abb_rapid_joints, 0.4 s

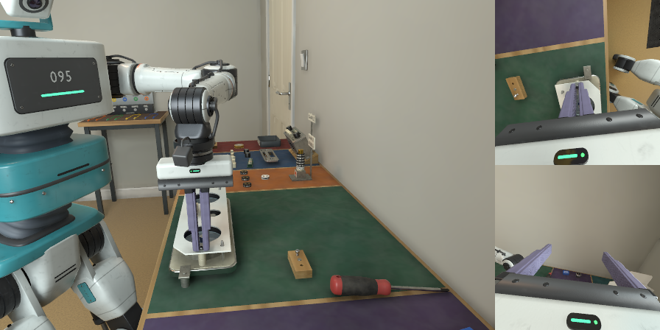R joints 40 53 26 139 -103 83 17, 427 -273 496, 91 41 -7, 42 -90 11, 128. L joints 88 11 -94 89 88 -86 -166, 439 -7 68, 0 0 -100, -89 -45 1, 7. Torso joints 337. Base. Camera 737 -504 395, -35 89 -29, 93 36 -3
T_ROB_R: MoveAbsJ [40.3,53.4,26.0,139.0,-102.8,82.8,16.9], vmax, fine, tool0;
T_ROB_R: g_MoveTo 128.0;
T_ROB_L: MoveAbsJ [87.7,11.1,-93.5,88.7,88.1,-86.0,-165.6], vmax, fine, tool0;
T_ROB_L: g_MoveTo 7.5;
Set_torso [337.3];
Set_base [0.0,0.0,0.0];

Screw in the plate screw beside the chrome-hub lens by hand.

T_ROB_R: MoveAbsJ [40.4,53.4,25.9,139.0,-102.9,82.8,16.9], vmax, fine, tool0;
T_ROB_L: MoveAbsJ [87.6,11.2,-93.4,88.5,87.9,-86.1,-167.8], vmax, fine, tool0;
T_ROB_L: g_MoveTo 17.5;
Set_base [-0.1,-0.1,0.0];
